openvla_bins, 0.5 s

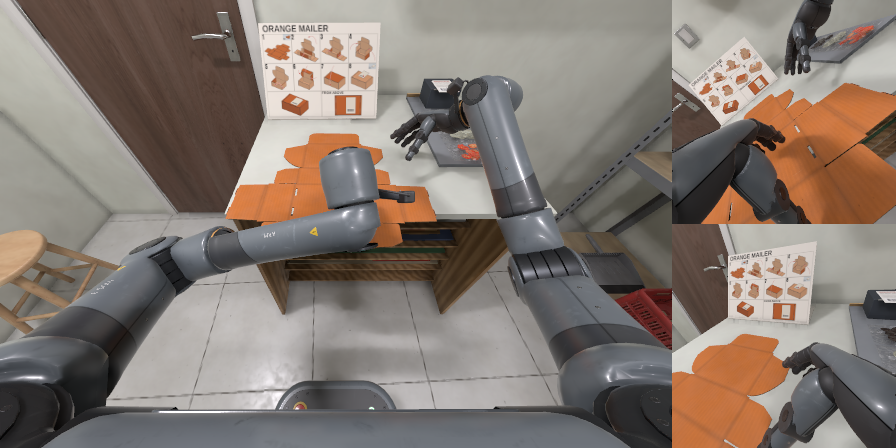R 183 -213 631, -63 60 48, -7 -67 74, 96, tips 17 -14 121, 29 106 124, 6 109 124, -18 108 121. L 40 -33 531, 2 59 81, -2 81 -59, 96, tips 17 14 121, 29 -107 123, 6 -108 124, -18 -108 120. Base. Head 0 50. Camera 1228, 0 -64 -77

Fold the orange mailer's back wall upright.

127 94 147 132 82 173 255 128 128 128 128 128 128 128 128 128 128 128 128 128 128 128 129 128 127 255 128 128 128 128 128 128 128 128 128 128 128 128 128 128 128 128 128
